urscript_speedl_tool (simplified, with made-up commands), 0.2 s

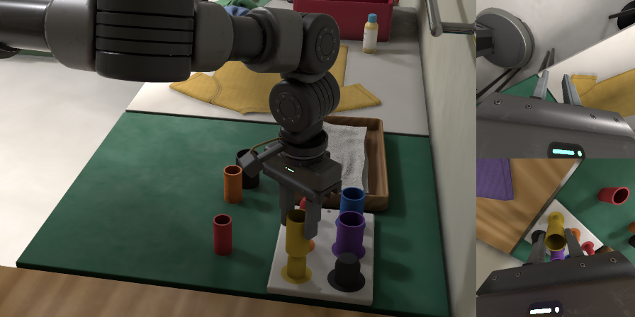R 87 602 782, 1 100 0, -68 1 73, 36. L -285 534 1482, 0 100 0, 79 0 61, 27. Camera 716, 0 53 85, 100 1 0

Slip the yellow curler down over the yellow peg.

right: speedl(in_tool([0.001, 0.001, 0.083, 0.00, 0.00, 0.00]), a=5)
right: rq_move(185)
left: speedl(in_tool([0.000, 0.000, 0.000, 0.00, 0.00, 0.00]), a=5)
left: rq_move(192)
